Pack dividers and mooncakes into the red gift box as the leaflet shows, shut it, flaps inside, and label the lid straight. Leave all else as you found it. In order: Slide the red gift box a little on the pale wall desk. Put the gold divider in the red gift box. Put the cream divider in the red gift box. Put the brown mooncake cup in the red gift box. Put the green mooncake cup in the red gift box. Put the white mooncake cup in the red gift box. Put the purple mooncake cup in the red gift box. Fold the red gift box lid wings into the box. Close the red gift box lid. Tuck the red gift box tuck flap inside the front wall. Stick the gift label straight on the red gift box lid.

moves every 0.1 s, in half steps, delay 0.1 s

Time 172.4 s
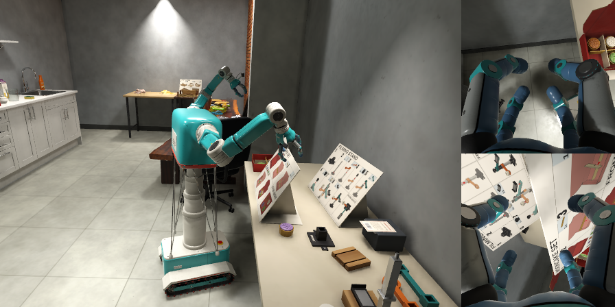C519 R570601540545586525444505583084t500451623i549500623m500549623r451500623e491602538 L527567782570571491541450424035t500524623i524500623m500476623r476500623e453580823

R463526411496526502500e460508493
R461526410494526502500e465512495
R458528409494526502500e470510495
R459528411496526502500e475514497
R461528410496526502500e478508498
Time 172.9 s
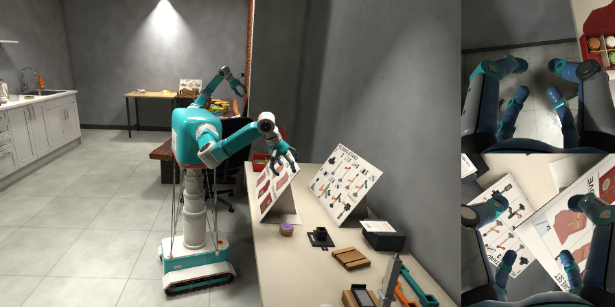C519 R560609516547588511466507594084t500451623i549500623m500549623r451500623e482604537 L527567782570571491541450424035t500524623i524500623m500476623r476500623e453579823

R462528414496526502500e482506499
R466528423496526502500
R472530432497526503500
R480530446499528507500
R488530460501528508500
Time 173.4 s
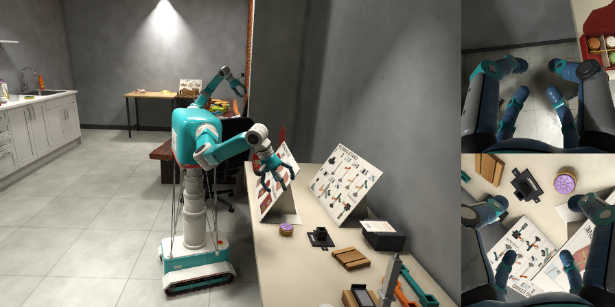C519 R550618492546589496492509599084t500451623i549500623m500549623r451500623e478606536 L527567781570571491541450424035t500524623i524500623m500476623r476500623e453580823

R494532474504528509500
R502534488505530511500
R510536502507530512500
R517536515510530513500
R520536522510530513500
